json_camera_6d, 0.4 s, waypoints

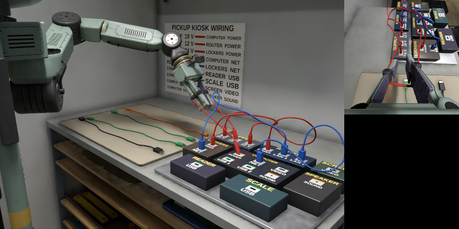R 111 -39 1057, 47 85 -25, -72 19 -67, 21. Base. Camera 1207, -1 -96 -28
{"arm": {"position": [0.111, -0.039, 1.057], "rotation": [0.520, -0.491, -0.699, -0.716, 0.195, -0.670], "gripper": 0.021}, "base": [0.000, 0.000, 0.000]}

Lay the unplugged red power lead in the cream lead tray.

{"arm": {"position": [0.078, -0.059, 1.095], "rotation": [0.685, -0.252, -0.683, -0.648, 0.217, -0.730], "gripper": 0.022}, "base": [0.000, 0.001, 0.005]}
